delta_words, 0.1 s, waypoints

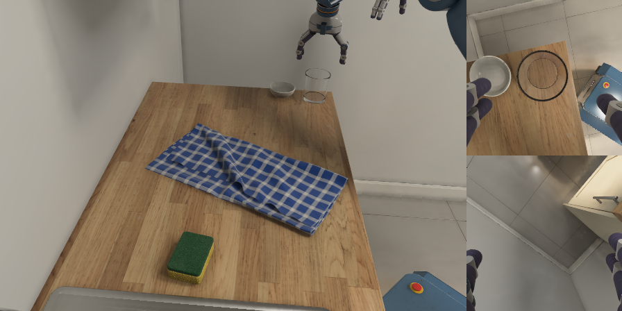R 535 419 1381, -3 100 -7, -79 -7 -61, 126, tips 0 -75 146, 12 74 147, -12 74 147. L 276 487 1161, 8 97 23, 94 1 -34, 110, tips 0 64 145, 12 -62 147, -12 -63 147. Camera 646, 1 60 80, 100 -2 0

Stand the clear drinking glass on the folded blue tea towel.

R down 1 tipaway 0t500500500i500500500m500500500 L right 2 down 54 away 11 tipnear 1 close 7t500497500i500503500m500503500
